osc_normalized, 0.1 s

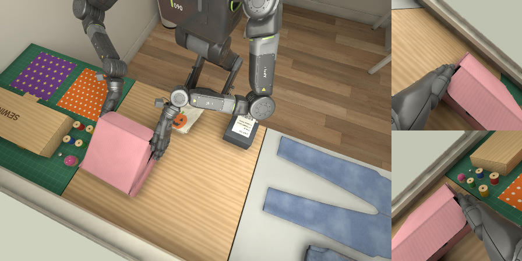R 487 -83 99, 35 80 -49, 75 -55 -37, 29, tips 54 105 74, 27 143 96, 4 153 102, -18 145 97, -40 123 85. L 473 40 98, 52 -70 -49, -60 -71 37, 28, tips 49 -106 75, 27 -143 97, 5 -153 102, -18 -145 98, -40 -123 85. Base. Camera 565 353 779, -30 -21 -93, -54 84 -1

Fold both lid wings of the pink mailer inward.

[0.001, -0.018, 0.001, 0.000, 0.000, 0.000, 0.36, 0.000, 0.000, 0.000, 0.000, 0.000, 0.000, 0.000, 0.000, 0.000, 0.000, 0.000, 0.000, 0.000, 0.000, 0.000, -0.001, 0.017, 0.001, 0.000, 0.000, 0.000, 0.41, 0.000, 0.000, 0.000, 0.000, 0.000, 0.000, 0.000, 0.000, 0.000, 0.000, 0.000, 0.000, 0.000, 0.000, 0.000, 0.000, 0.000, 0.000]
